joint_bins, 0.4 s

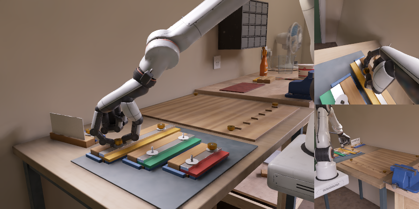R joints -45 14 111 -33 24 31, 524 427 33, -1 0 -100, 87 50 -1, 1, tips 13 50 154, 36 82 156, 9 63 99, -14 59 88, -31 58 79. Torso joints 435. Camera -38 858 317, 67 -71 -24, -73 -68 -4

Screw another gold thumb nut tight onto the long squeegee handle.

128 128 128 128 128 128 0 134 127 128 124 129 128 128 128 128 128 128 128 128 128 128 128
